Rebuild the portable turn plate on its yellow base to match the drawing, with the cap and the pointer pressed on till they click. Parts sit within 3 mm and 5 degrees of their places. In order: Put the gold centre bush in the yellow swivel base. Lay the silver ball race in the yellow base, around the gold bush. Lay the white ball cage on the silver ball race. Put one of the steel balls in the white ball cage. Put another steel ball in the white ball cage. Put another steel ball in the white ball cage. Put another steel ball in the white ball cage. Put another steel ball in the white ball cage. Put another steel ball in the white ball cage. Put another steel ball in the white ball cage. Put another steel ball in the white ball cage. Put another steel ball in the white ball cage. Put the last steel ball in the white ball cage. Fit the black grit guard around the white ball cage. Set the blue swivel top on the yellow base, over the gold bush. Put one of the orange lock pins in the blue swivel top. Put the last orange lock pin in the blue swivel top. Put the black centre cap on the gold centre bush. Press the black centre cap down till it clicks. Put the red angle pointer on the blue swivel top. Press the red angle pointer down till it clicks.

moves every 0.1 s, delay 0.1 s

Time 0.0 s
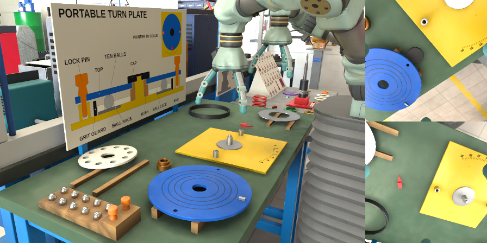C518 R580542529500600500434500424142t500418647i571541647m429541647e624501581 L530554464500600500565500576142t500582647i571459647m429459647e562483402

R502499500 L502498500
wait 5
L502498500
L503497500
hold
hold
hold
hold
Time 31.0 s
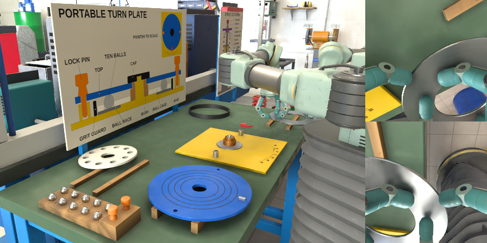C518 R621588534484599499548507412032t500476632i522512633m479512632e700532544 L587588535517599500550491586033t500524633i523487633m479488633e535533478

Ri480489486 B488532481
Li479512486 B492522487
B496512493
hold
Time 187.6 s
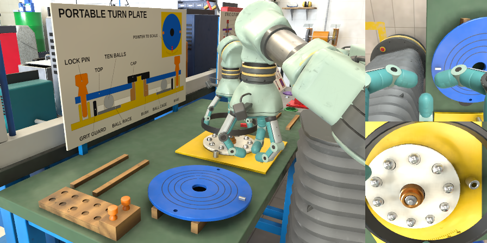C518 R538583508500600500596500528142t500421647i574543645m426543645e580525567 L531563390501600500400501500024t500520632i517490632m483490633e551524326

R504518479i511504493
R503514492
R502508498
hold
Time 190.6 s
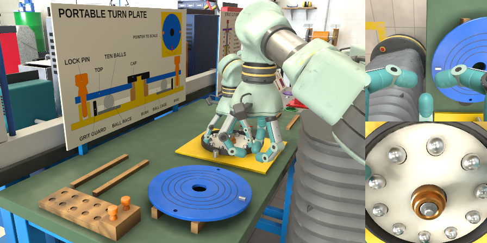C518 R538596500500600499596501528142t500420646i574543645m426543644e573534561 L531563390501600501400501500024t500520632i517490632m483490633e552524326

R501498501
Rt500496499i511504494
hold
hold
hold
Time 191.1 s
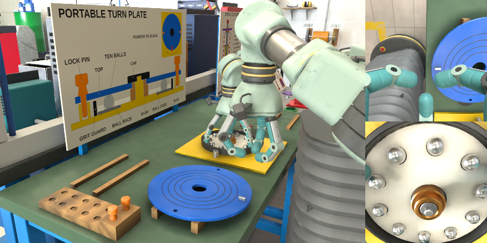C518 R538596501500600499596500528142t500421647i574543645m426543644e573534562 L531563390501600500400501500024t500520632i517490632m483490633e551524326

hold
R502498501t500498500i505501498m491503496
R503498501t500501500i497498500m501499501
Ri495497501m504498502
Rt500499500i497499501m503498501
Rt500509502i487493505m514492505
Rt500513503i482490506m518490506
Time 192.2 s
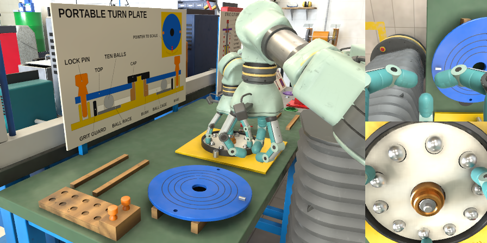C518 R538595500500600500596500528134t500424648i561535650m432541647e574533562 L531563390500600501400500500024t500520632i517490632m483490633e552524326

R501500501i507505496
Rt500500499i502501499m502498500
Rt500501501i498499501
Rt500501501m502497501
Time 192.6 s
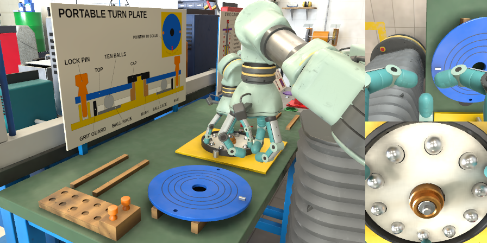C518 R538596501501600499596500528142t500420646i571542645m430541646e574534562 L531563391501600500400501500024t500520632i517490632m483490633e551524326

Rm502497501
Ri499499501m503497502
R501496501t500501500
R502491501i499499500m504497502
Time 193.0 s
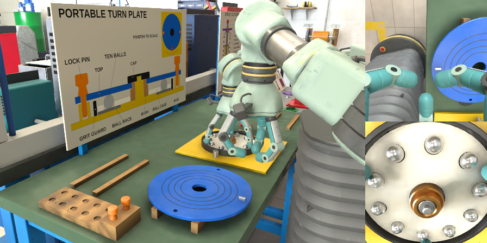C518 R538596501500600499596500528142t500420647i569540646m430540646e574534562 L531563390501600500400501500024t500520632i517490632m483490633e551524326

R503483501
R503473501
R502464501m501500500
R502458501m499501499
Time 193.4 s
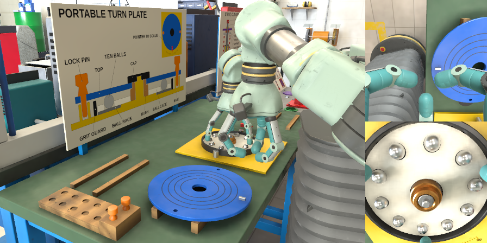C518 R539590501500600499596500528139t500421647i568539646m434538647e574529562 L531563390501600500400501500024t500520632i517490632m483490633e551524326

R502460501m498502499
R502467500
R501477500
R501486500
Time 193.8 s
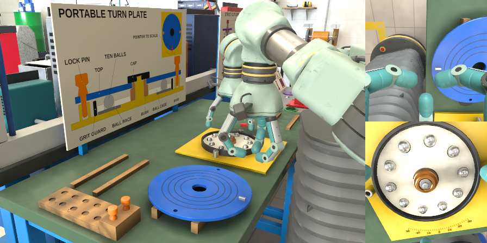C518 R539579501500600499596500528141t500421647i568539646m432539647e575523562 L531563390501600501400501500024t500520632i517490632m483490633e552524326

hold
hold
hold
hold
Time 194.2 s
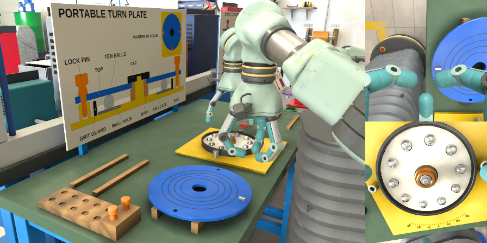C518 R539576501500600499596500528141t500421647i568539646m432539646e575521561 L531563390501600500400501500024t500520632i517490632m483490633e552524326

Lt500503503i502498503m498499503
Lt500515511i514492511m486492511
Lt500535516i533481516m467481516
Lt500550512i546474511m454474511
Lt500541504i540477503m460477503
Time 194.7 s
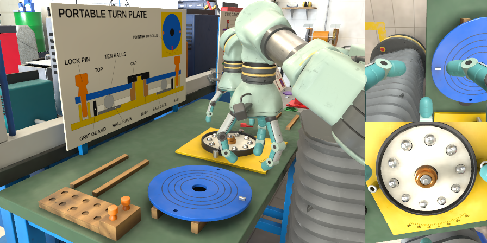C518 R539576501500600499596500528141t500421647i568539646m432539646e575521561 L531563390501600500400501500074t500545647i539477647m461477647e552524326

Lt500528497m477487497
Lm491495497
hold
hold
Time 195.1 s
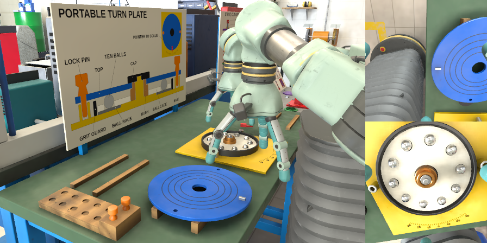C518 R539576501500600499596500528141t500421647i568539646m432539646e575521561 L531563390501600500400501500142t500582646i571459647m429459647e552524326

hold
Rt500499500i501501500m499501500
Rt500498500i502501500m498501500
Rt500497500i503502500m498501500
Rm498501500
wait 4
R501499494499499502500t500509500i492495500m508495500 L500499501500502500500t500490500i493504499m508504500
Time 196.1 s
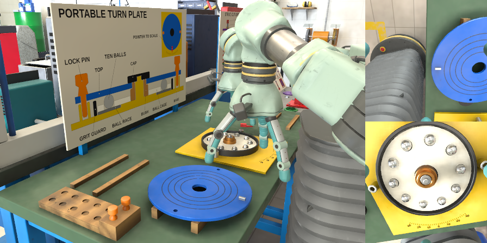C518 R539576501500600499596500528142t500418647i571541646m429541646e575521561 L531563390501600500400501500142t500582646i571459647m429459646e552524326

R501500485498499504500t500513500i489493500m511494500 L498500502501505499500t500486500i490506499m511506500
R501501471496497507500t500511500i490494500m510494500 L494501502501510498500t500488500i491505499m510506500
R501502459494496510500t500508500i490494500m510494500 L491502503502515497500t500492500i491505499m509506499
R500502447493494513500t500506500i490494500m510494500 L488503503503519497500t500495500i490506500m510506500
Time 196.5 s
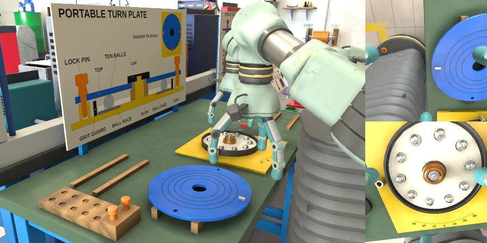C518 R538577495496600497595505530122t500431647i560534647m440535647e573522560 L530563391502600501400502507122t500568646i560465647m440466647e551524326

R500503439492493515500t500505500i490494500m510494500 L487504504503521497500t500495500i489506500m510506500
R500503433492493517500t500505500i490494500m510494500 L486504505504522497500t500495500i489506500m511506500
R500503431491493517500t500507500i490494500m510494500 L486504505504523497500t500493500i489506500m510506500
R500503431491493518500t500508500i490494500m510494500 L485504505504523497500t500492500i489506500m510506500
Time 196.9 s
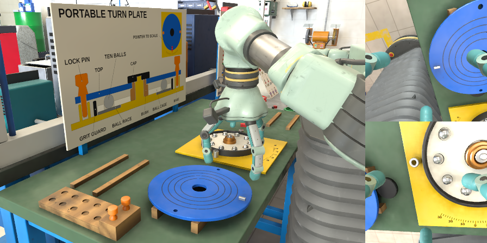C518 R537578473477597487590526536095t500439647i546526647m454526647e564527549 L525565392507600504406505533094t500560647i546473646m455474647e549524328

R500503431492492518500t500509500i490494500m510494500 L485504505505524497500t500491500i489506500m511506500
R500503431492493518500t500509500i489494500m511494500 L485504505505524497500t500491500i490506500m510506500
R501504432493493518500t500509500i491495500m510495500 L485504505505523497500t500491500i491505500m509505500
R501510440493494516500t500509500i495498500m505498500 L485504504506523497500t500490500i496503500m504502500
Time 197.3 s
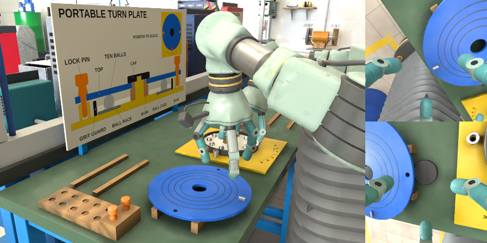C518 R536579453462590478581543540072t500449647i535520647m465520647e558529537 L520567394512599507416507554071t500550647i535480647m465480647e547524330

R501517450495495513500t500512500i497498500m503498500 L485504504506523498500t500488500i497502500m503502500
R501521466496496509500t500501500 L485504505506523498500t500499500
R501521481t500505498i490494497m510494497 L485504506507523498500t500497499i493504498m507504498
R501515493t500505500i499500500m501500500 L485504505507523498500t500496500i499500500m501500500
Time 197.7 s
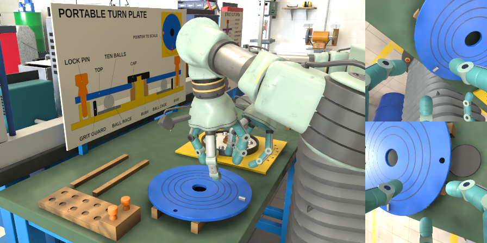C518 R535585436452583472572556541057t500458647i529517646m471517646e552535522 L515569395518598510435504576058t500542646i530483646m470483646e544524333

Rt500508498i494497498m506497498 L485504505507523499500t500495500
Rt500514497i488493496m512493496 L486504505508523499500t500496501
R502500500500500501500t500501501i503502501m497502501 L486504504508523499500t500498499i498502499m503502499
R502499500t500497502 L486504504508522499500t500499500i501500500m499500500
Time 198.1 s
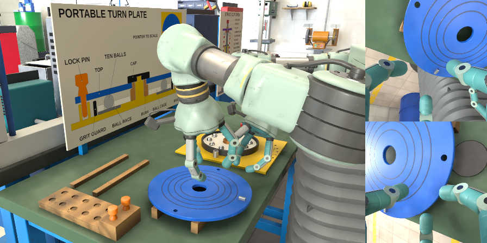C518 R535588436451582471571557541036t500470645i521512644m479512644e552537522 L510570397523596513456498590053t500536647i529483646m471483646e541524336

L485504504508522499500
L485504505509522499500
Ri502501500m498501500 L485504505509523500500
L485504505510523500500
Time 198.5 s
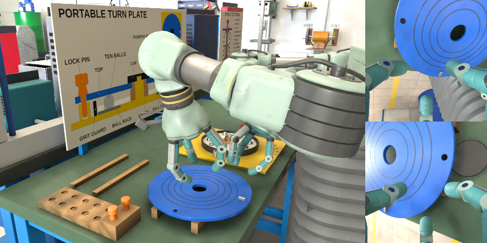C518 R535588436451582471571557541053t500465647i530517647m470518647e552537522 L505572398528595515477491597054t500536646i530483646m470483646e539524339

L485504505510522500500
L485504504510522500500
L485504505510522500500
L486504505510522501500
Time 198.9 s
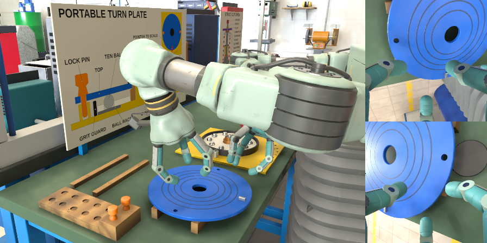C518 R535588436451582471571557541055t500465647i531518647m469518647e552537522 L499574399533593519504479598054t500536647i530483646m470483646e535524344

L486504505510521501500
L486504505511521501500
L485504504511521501500
L485504504512521501500
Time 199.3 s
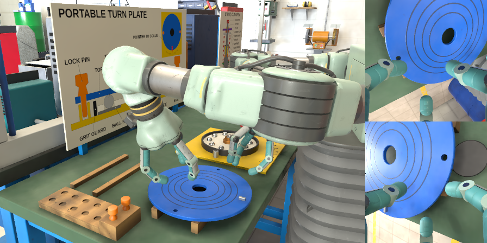C518 R535588436451582471571557541055t500465647i531518647m469518647e552537522 L495575401537591521524469592054t500536647i530483646m470483646e533524348

L485504504512521501500
L486505505512521501500
L486504505512521502500
L485504505513521502500
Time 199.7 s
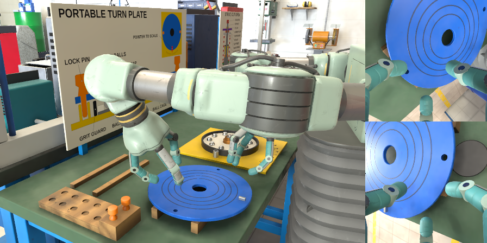C518 R535588436451582471571557541055t500465647i531518647m469518647e552537522 L490577402542588524544457579054t500536647i530483646m470483646e529525354

L485504505513520502500
L486504505513520502500
L487505505513519502500
L491505504510515502500e489498533
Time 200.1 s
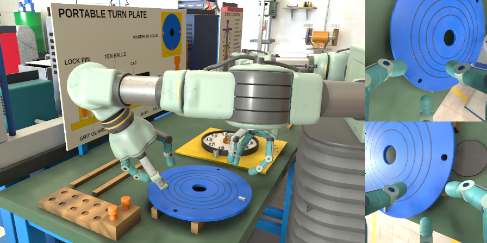C518 R535588436451582471571557541055t500465647i531518647m469518647e552537521 L484579403547584527563447557054t500536647i530483646m470483646e524526366

L495504503e493498524
L499501502503504502500e496496513
hold
hold
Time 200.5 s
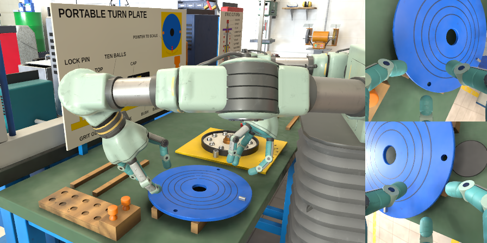C518 R535588436451582471571557541055t500465647i531518647m469518647e552537521 L482580404548583528567445549054t500536647i530483646m470483646e523525370

hold
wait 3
L504498501
L505498501
hold
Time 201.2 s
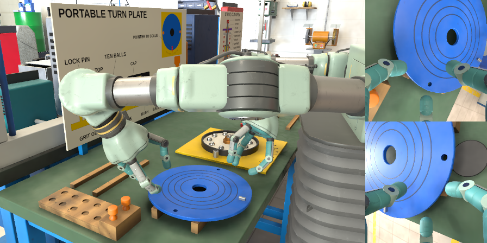C518 R535588436451582471571557541055t500465647i531518647m469518647e552537521 L482580404547583528568445549054t500536647i530483646m470483646e523524370

hold
hold
hold
R500497503500498500500 L503499500500499500500
R498495505500495500500 L505499497501497500500
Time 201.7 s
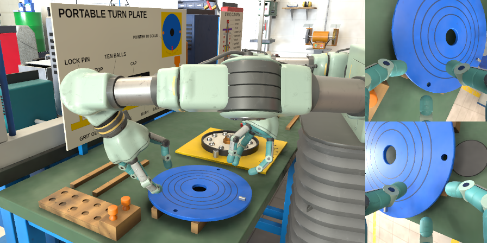C518 R535588436451582471571557541055t500465647i531518647m469518647e552537521 L483580404547584528568445549054t500536647i530483646m470483646e523524369

R495492509500492500500 L507500493501494500500
R493490512500488500500 L508501490502491500500
R491488514500485500500 L509501488502488501500
R489487516500483500500 L510501487503487501500
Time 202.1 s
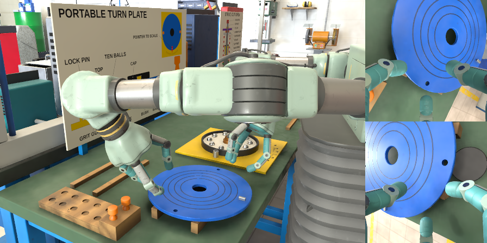C518 R533586438454582467567557548055t500465647i531518647m469518647e554537529 L484581402545583532564444553054t500536647i530483646m470483646e526525361

R488488517500483500500 L511501486503486501500
R487489516499483500500 L513501487503485500500
R486493515499483500500 L515501487501484500500
R485496513500482500500 L517500488500484500500
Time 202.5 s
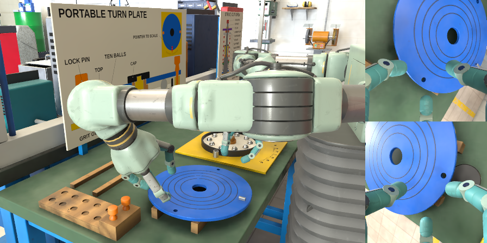C518 R530583443460582460558557559055t500465647i531518647m469518647e557537536 L486582398540582540557443560054t500536647i530483646m470483646e530526352

R485499512500482500500 L518500489500483501500
R484500511500482500500 L519500490500482501500
R484501512499482500500 L519500490501482500500
R484501511499482501500 L519501491501482500500
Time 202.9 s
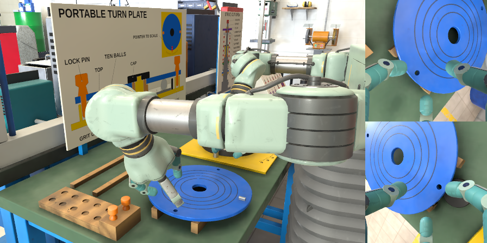C518 R524582447471583452544556570055t500465647i531518647m469518647e560538543 L492582394530583548544444570054t500536647i530483646m470483646e541529336

R483502511499482501500 L519502491501482499500
R483503509500483501500 L520502493501482500500
R483504507500483500500 L520503494500483500500
R483505505500483500500 L520504496500484500500
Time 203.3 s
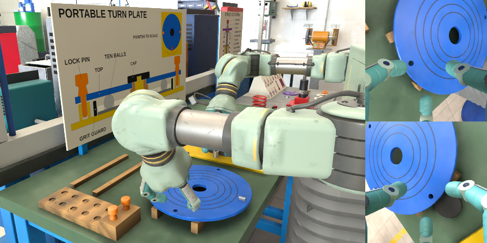C518 R519583450480582447529557577055t500465647i531518647m469518647e561539544 L497583391520582553529443577054t500536647i530483646m470483646e550532327

R483505504500484500500 L519505497500484500500
R484506504500484500500 L519506498500484500500
R484506503500485500500 L518505498500485500500
R486505503499486501500 L518505499501486500500
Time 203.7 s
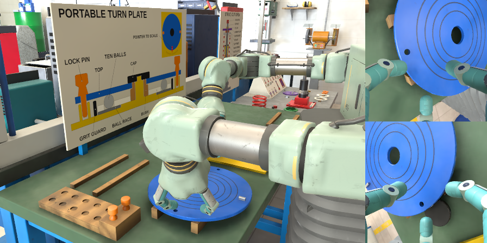C518 R514585451489582444517557581055t500465647i531518647m469518647e560540542 L502585390511582556516443581054t500536647i530483646m470483646e556533321

R488504502499488501500 L515504499501488500500
R491503502499491501500 L512503499501491500500
R495501501 L508500500
R498500501500497500500 L505499500500497500500
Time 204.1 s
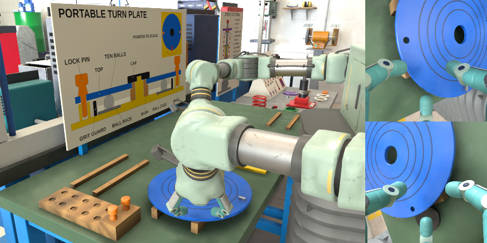C518 R510587451497582443505557582055t500465647i531518647m469518647e558541538 L506587390503582557505443582054t500536647i530483646m470483646e563535317

hold
hold
hold
hold
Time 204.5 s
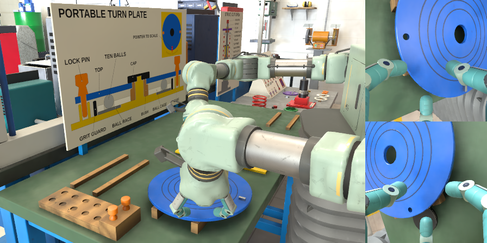C518 R509587451499582443503557582055t500465647i531518647m469518647e558541537 L507587389502582557502442582054t500536647i530483646m470483646e565535316

hold
hold
L500499501
L499499501
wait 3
L502498500
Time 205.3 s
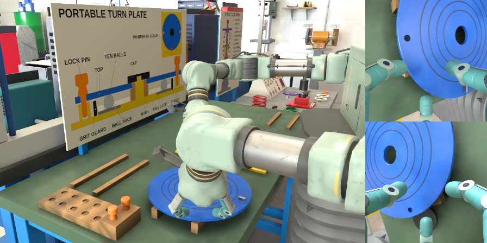C518 R509587451499582443503557582055t500465647i531518647m469518647e558541537 L507588389502582557502442582054t500536647i530483646m470483646e564535316

hold
R501502501 L502502500
R501509501 L502508500
R501517500 L503516500
R502522499500499500500 L504521500500499500500
